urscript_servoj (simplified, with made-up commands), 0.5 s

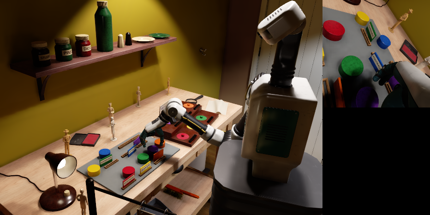R joints 12 14 109 26 -85 -15, 484 -252 942, -1 0 -100, 92 38 -1, 67, tips 15 5 124, 24 88 126, 7 87 125, -10 40 66, -22 39 60. Torso joints 433. Base. Camera 93 863 1684, 27 -87 -42, -95 -31 2
servoj([0.2154, 0.2425, 1.9047, 0.4569, -1.4905, -0.2593])
rq_move(77)
set_thumb([0.015, 0.005, 0.124])
set_index([0.024, 0.088, 0.126])
set_middle([0.007, 0.087, 0.125])
set_ring([-0.010, 0.040, 0.066])
set_little([-0.022, 0.039, 0.060])
set_torso([0.433])
set_base([0.000, 0.000, 0.0000])

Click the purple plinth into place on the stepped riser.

servoj([0.1787, 0.2242, 1.8477, 0.4326, -1.3989, -0.2921])
rq_move(78)
set_thumb([0.015, 0.006, 0.124])
set_little([-0.021, 0.039, 0.060])
set_base([0.000, 0.000, 0.0002])
